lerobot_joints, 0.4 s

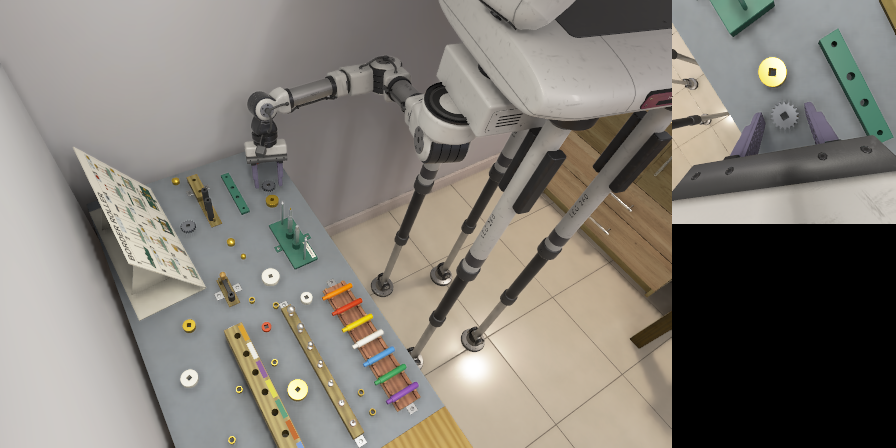R joints 98 76 -97 108 -84 82 -75, 593 -227 19, 3 37 -93, 100 -9 0, 56. Torso joints 587. Base. Camera 761 652 1056, -25 -54 -81, -95 29 10
{"j1.pos": 97.8, "j2.pos": 76.1, "j3.pos": -96.9, "j4.pos": 108.4, "j5.pos": -84.1, "j6.pos": 82.2, "j7.pos": -75.1, "grip.pos": 51, "t1.pos": 587.4, "forward.pos": 0.0, "left.pos": 0.0, "turn_left.pos": 0.0}

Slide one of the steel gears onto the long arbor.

{"j1.pos": 97.8, "j2.pos": 76.0, "j3.pos": -97.1, "j4.pos": 108.3, "j5.pos": -84.3, "j6.pos": 82.1, "j7.pos": -75.2, "grip.pos": 15, "t1.pos": 587.4, "forward.pos": 0.0, "left.pos": 0.0, "turn_left.pos": 0.0}
